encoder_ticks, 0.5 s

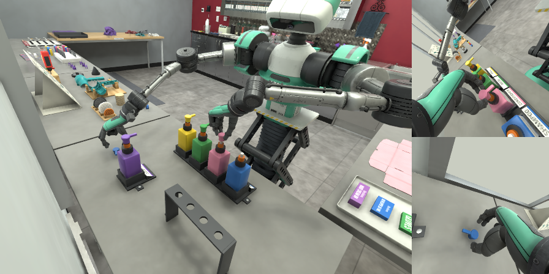R joints 84 42 -99 62 51 -52 73, 670 -360 50, 3 -1 -100, 84 -54 3, 50, tips 15 14 124, 24 79 126, 7 79 126, -10 40 66, -22 39 59. L joints 101 41 -97 101 122 -57 -50, 435 17 205, 0 -4 -100, 17 98 -4, 20, tips 15 -30 124, 24 -66 125, 6 -65 125, -10 -43 56, -22 -41 51. Torso joints 270. Base. Camera 901 392 561, -61 -59 -53, -73 68 8
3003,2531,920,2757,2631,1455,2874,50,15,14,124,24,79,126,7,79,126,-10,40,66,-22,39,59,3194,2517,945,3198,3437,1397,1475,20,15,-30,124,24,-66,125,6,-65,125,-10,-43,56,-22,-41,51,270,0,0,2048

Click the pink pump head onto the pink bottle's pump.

3003,2530,920,2756,2632,1455,2874,50,15,15,124,24,79,126,7,79,126,-10,40,66,-21,40,59,3188,2517,943,3197,3433,1401,1472,6,15,-44,120,23,-58,123,6,-57,122,-11,-44,55,-21,-41,51,270,0,0,2048
